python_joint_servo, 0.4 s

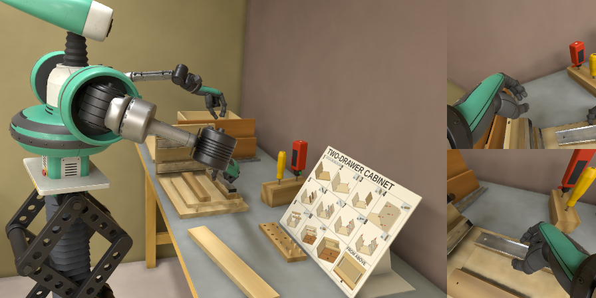R joints 72 34 -94 94 37 -44 106, 537 13 69, 1 55 -84, 98 -19 -12, 28, tips 15 17 125, 15 76 125, 7 44 65, -10 42 58, -22 41 52. L joints 82 53 -75 106 48 -59 62, 598 152 277, 25 -17 -95, -97 0 -26, 12, tips 16 -33 125, 24 -61 125, 7 -60 125, -10 -40 66, -21 -39 60. Torso joints 320. Base. Camera -279 -1230 646, 52 80 -30, 84 -53 5
right.servo_j([1.253, 0.586, -1.643, 1.648, 0.641, -0.772, 1.844])
right.gripper.move(0.028)
right.move_thumb(0.015, 0.017, 0.125)
right.move_index(0.015, 0.076, 0.125)
right.move_middle(0.007, 0.044, 0.065)
right.move_ring(-0.010, 0.042, 0.058)
right.move_little(-0.022, 0.041, 0.052)
left.servo_j([1.438, 0.925, -1.312, 1.843, 0.833, -1.034, 1.074])
left.gripper.move(0.012)
left.move_thumb(0.016, -0.033, 0.125)
left.move_index(0.024, -0.061, 0.125)
left.move_middle(0.007, -0.060, 0.125)
left.move_ring(-0.010, -0.040, 0.066)
left.move_little(-0.021, -0.039, 0.060)
torso.move(0.320)
base.move(0.000, 0.000, 0.000)

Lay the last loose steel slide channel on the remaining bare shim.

right.servo_j([1.262, 0.591, -1.639, 1.659, 0.653, -0.782, 1.839])
right.gripper.move(0.031)
right.move_thumb(0.015, 0.014, 0.125)
right.move_index(0.015, 0.078, 0.125)
right.move_middle(0.007, 0.044, 0.073)
right.move_ring(-0.010, 0.040, 0.064)
right.move_little(-0.021, 0.039, 0.058)
left.gripper.move(0.013)
left.move_thumb(0.015, -0.033, 0.125)
left.move_index(0.024, -0.060, 0.126)
left.move_ring(-0.010, -0.040, 0.065)
